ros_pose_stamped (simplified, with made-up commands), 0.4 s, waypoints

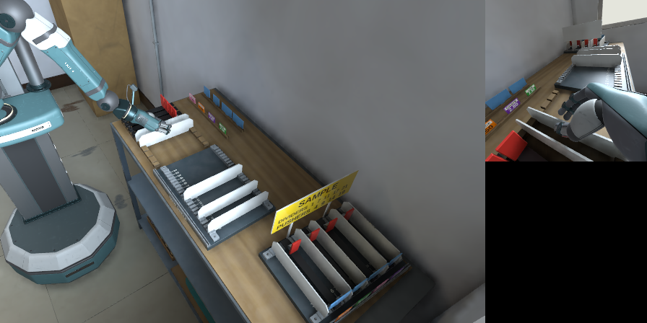R 348 525 82, -20 72 -66, 98 15 -14, 15, tips 15 32 124, 24 62 125, 7 62 125. Base. Camera 1325 126 948, -53 45 -72, 58 81 7
pose: {position: {x: 0.3485, y: 0.5247, z: 0.0823}, orientation: {x: -0.612, y: -0.674, z: -0.219, w: 0.351}}
gripper: {position: 0.0147}
thumb: {thumb_x: 0.0154, thumb_y: 0.0321, thumb_z: 0.1241}
index: {index_x: 0.0237, index_y: 0.0618, index_z: 0.1254}
middle: {middle_x: 0.0069, middle_y: 0.0619, middle_z: 0.1254}
base: {forward: 0.0000, left: 0.0000, turn_left: 0.000}

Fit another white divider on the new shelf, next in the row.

pose: {position: {x: 0.3485, y: 0.5247, z: 0.0623}, orientation: {x: -0.614, y: -0.673, z: -0.220, w: 0.350}}
gripper: {position: 0.0152}
thumb: {thumb_x: 0.0157, thumb_y: 0.0313, thumb_z: 0.1240}
index: {index_x: 0.0241, index_y: 0.0618, index_z: 0.1254}
middle: {middle_x: 0.0069, middle_y: 0.0620, middle_z: 0.1253}
base: {forward: 0.0001, left: 0.0000, turn_left: 0.000}
